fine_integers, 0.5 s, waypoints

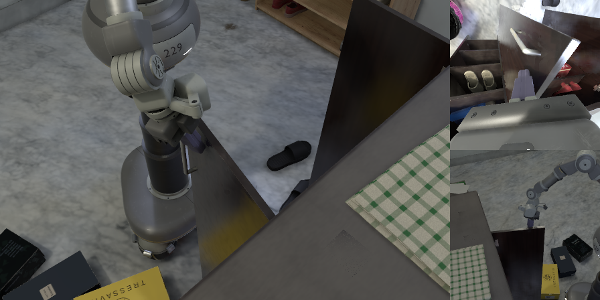R 521 -231 1164, 23 31 -92, -28 93 24, 0. Camera 988 -580 1882, -46 42 -78, 68 73 -1
52052,-23149,116410,-3591,28211,4083,0

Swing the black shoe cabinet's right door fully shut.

56423,-11934,116468,-2333,26878,2594,0
